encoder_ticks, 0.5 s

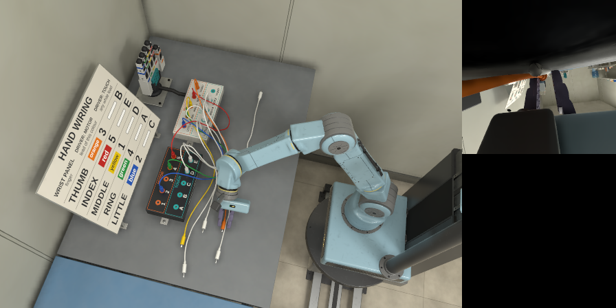R joints 7 30 24 96 30 64 55, 564 232 14, -1 77 -64, -100 -2 -1, 19. Torso joints 237. Base. Camera 468 594 1296, 9 -43 -90, -97 -23 1
2133,2387,2321,3145,2395,2780,2677,19,237,0,0,2048

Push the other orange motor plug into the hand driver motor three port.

2133,2388,2321,3146,2395,2778,2676,0,237,0,0,2048
